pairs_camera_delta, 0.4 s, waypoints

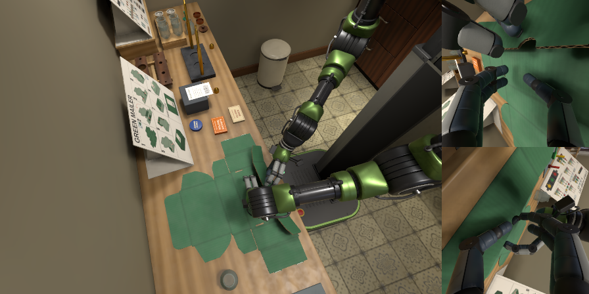R 174 130 814, -42 90 5, 2 6 -100, 25, tips 0 -14 141, 12 28 146, -12 28 146. L 105 144 835, -7 -33 94, 9 94 33, 25, tips 0 22 146, 12 -20 147, -12 -20 147. Base. Camera 1619, -4 -47 -88

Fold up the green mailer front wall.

R: position x=+36 y=-27 z=-15 rotation rx=-3.1 ry=+3.6 rz=-4.2 grip=+28 thumb thumb_x=+0 thumb_y=-29 thumb_z=+6 index index_x=+0 index_y=+0 index_z=+0 middle middle_x=+0 middle_y=+0 middle_z=+0 | L: position x=+5 y=+5 z=+10 rotation rx=+0.3 ry=+1.0 rz=-0.6 grip=+31 thumb thumb_x=+0 thumb_y=+32 thumb_z=+1 index index_x=+0 index_y=+0 index_z=+0 middle middle_x=+0 middle_y=+0 middle_z=+0 | base forward=+0 left=+0 turn_left=+0.0
